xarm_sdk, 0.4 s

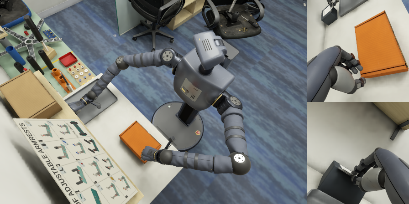R 738 -453 822, 85 8 -53, 52 5 85, 0, tips 15 41 124, 21 53 126, 4 54 125, -12 51 122, -28 50 109. L 519 94 899, -4 12 -99, -32 94 12, 16, tips 15 -31 124, 21 -62 125, 4 -62 125, -13 -63 122, -27 -65 109. Base. Camera 722 204 2015, -36 -28 -89, -71 70 7
right.set_servo_cartesian([737.8, -452.8, 821.9, 121.7, 0.3, 95.5])
right.set_gripper_position(0)
right.move_thumb(15.3, 40.6, 123.8)
right.move_index(21.5, 53.1, 126.1)
right.move_middle(4.3, 53.7, 124.7)
right.move_ring(-12.5, 51.4, 121.9)
right.move_little(-27.6, 49.7, 109.3)
left.set_servo_cartesian([518.9, 94.2, 899.2, 173.0, 0.0, -161.3])
left.set_gripper_position(140)
left.move_thumb(15.1, -31.4, 124.3)
left.move_index(20.9, -62.0, 125.3)
left.move_middle(3.9, -62.4, 125.4)
left.move_ring(-12.6, -62.9, 121.9)
left.move_little(-27.0, -65.4, 109.4)
base.move(0.0, 0.0, 0.0)

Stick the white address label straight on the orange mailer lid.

right.set_servo_cartesian([732.7, -453.6, 829.2, 122.2, 0.1, 95.5])
right.move_thumb(17.0, 56.2, 118.0)
right.move_index(20.4, 42.2, 121.1)
right.move_middle(4.8, 49.8, 122.8)
right.move_ring(-12.1, 47.1, 120.5)
right.move_little(-27.7, 49.6, 109.3)
left.set_servo_cartesian([519.4, 94.1, 898.7, 173.0, -0.1, -161.3])
left.set_gripper_position(144)
left.move_thumb(15.3, -31.0, 124.8)
left.move_index(20.9, -62.2, 125.3)
left.move_middle(3.9, -62.4, 125.7)
left.move_ring(-12.6, -62.8, 121.9)
left.move_little(-27.1, -65.2, 109.4)
base.move(0.1, 0.0, 0.0)
